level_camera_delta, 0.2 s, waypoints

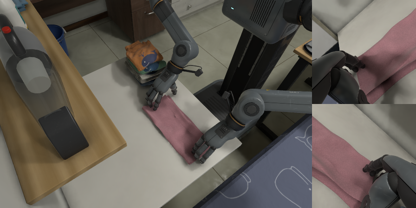R 36 740 544, 0 100 -1, -79 -1 -62, 96, tips 16 -11 122, 29 105 124, 6 109 124, -18 105 121. L 193 739 334, -1 100 0, 83 1 55, 96, tips 17 11 123, 29 -104 124, 6 -109 124, -18 -105 121. Base. Camera 1496, 0 82 57, 100 0 0

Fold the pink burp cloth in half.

R499502500501500499500t500501500i500499501m500495501r500499500 L501503500501500498500t500500500i500501500m500504500r500502500 B500500500
